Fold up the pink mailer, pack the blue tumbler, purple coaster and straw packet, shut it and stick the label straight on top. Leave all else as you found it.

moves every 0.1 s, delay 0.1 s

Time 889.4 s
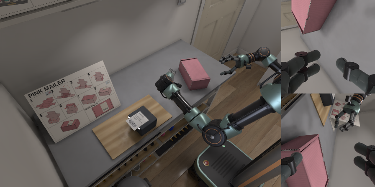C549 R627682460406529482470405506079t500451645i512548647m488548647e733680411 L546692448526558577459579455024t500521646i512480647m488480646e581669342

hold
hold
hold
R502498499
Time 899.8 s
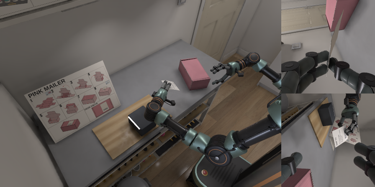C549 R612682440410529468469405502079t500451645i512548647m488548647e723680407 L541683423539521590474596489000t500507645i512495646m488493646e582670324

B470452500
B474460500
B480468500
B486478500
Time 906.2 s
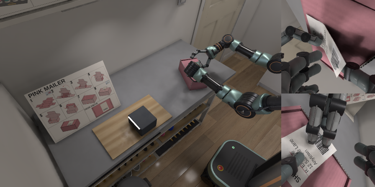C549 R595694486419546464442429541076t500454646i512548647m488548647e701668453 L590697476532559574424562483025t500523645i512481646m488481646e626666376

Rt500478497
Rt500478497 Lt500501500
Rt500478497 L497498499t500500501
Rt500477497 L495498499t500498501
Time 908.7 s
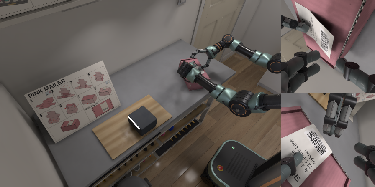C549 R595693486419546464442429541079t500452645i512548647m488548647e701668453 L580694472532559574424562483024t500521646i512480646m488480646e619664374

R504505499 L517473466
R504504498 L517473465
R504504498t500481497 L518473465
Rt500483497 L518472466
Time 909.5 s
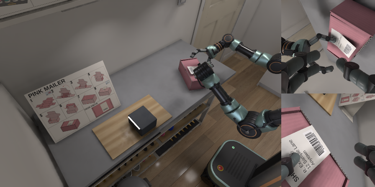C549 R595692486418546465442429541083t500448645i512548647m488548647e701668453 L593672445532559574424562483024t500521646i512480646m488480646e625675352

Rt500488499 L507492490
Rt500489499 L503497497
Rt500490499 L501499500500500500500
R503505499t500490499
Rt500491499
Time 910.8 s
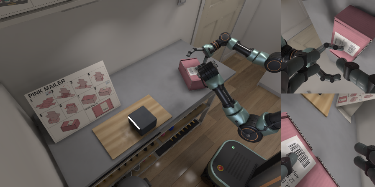C549 R586689483419547466442430541085t500445645i512548647m488548647e696665452 L595670443532559574424562483024t500521646i512480646m488480646e625675350

R488509497t500504500
R496511498
R499510499
R501508500
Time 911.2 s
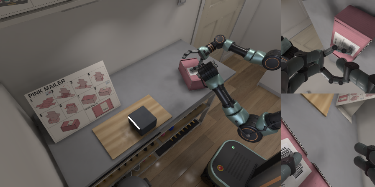C549 R580693482419547466442429541080t500451646i512548647m488548647e691661452 L595670443532559574424562483024t500521646i512480646m488480646e625675350

R501505500
hold
Rt500497500
Rt500496500
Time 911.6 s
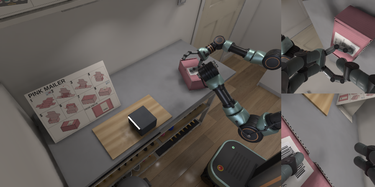C549 R580694482418547466442430541077t500454645i512548647m488548647e690661453 L595670442532559574424562483024t500521646i512480646m488480646e625675350

hold
Rt500495500
R502504499
R502506499500501500500t500494500
R503506500t500493500
R505505500
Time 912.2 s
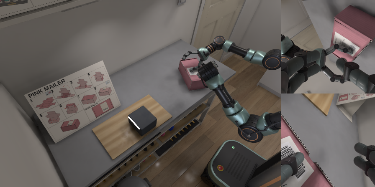C549 R580694482418547466443430542076t500455645i512548647m488548647e691661453 L595670442532559574424562483024t500521646i512480646m488480646e625675350

R509505501t500491500
R515504502t500490500
R521503504t500488499
R525502504t500487499
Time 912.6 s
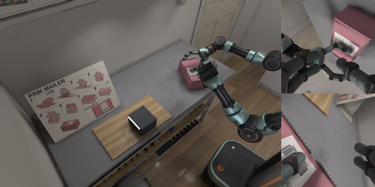C549 R582694483418546467443430542075t500456646i512548647m488548647e693663452 L594670442532559574424563483024t500521646i512480646m488480646e625675350

R526502505t500486499
R525503504t500486499
R523503504t500486499
R521503504t500486499
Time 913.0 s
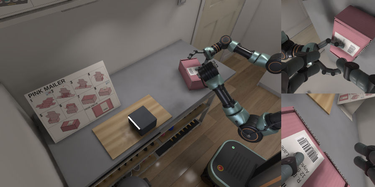C549 R591694484418546467443429543077t500454645i512548647m488548647e699668451 L595670442532559574424562483024t500521646i512480646m488480646e625675350

R516503503t500486499
R512500502t500486499
R514486503
R519469506t500487498
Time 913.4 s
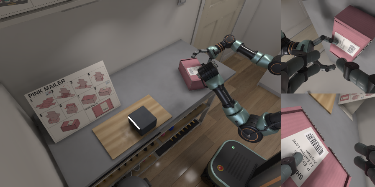C549 R597693486418546467443430542080t500451646i512548647m488548647e703670451 L595670442532559574424562483024t500521646i512480646m488480646e625675350

R525459510t500496499
R531458512t500508501
R533462513t500511501
R531464513
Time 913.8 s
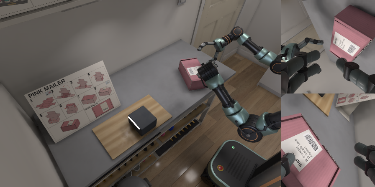C549 R606679489418547467443430542089t500442645i512548647m488548647e710671455 L595670443532559574424562483024t500521646i512480646m488480646e625675350

R519477508
hold
hold
hold
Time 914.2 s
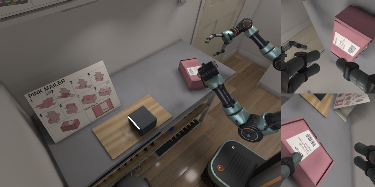C549 R614669493418547467442430542081t500450645i512548647m488548647e716670461 L595670443532559574424562483024t500521646i512480646m488480646e625675350

hold
hold
hold
hold
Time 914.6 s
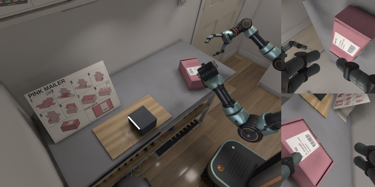C549 R614669493418547467443430542081t500450645i512548647m488548647e716670461 L595670443532559574424562483024t500521646i512480646m488480646e625675350

hold
hold
hold
hold
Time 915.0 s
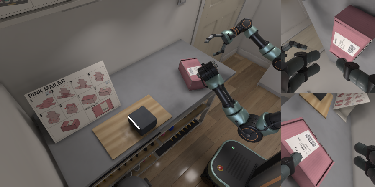C549 R614670493418547467442430542081t500450645i512548647m488548647e716670461 L595670443532559574424562483024t500521646i512480646m488480646e625675350

hold
hold
hold
hold
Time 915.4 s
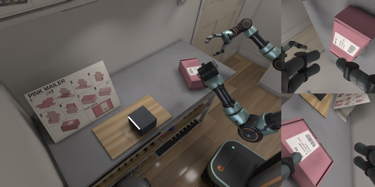C549 R614670493418547467442430542081t500450645i512548647m488548647e716670461 L595670443532559574424562483024t500521646i512480646m488480646e625675350

done
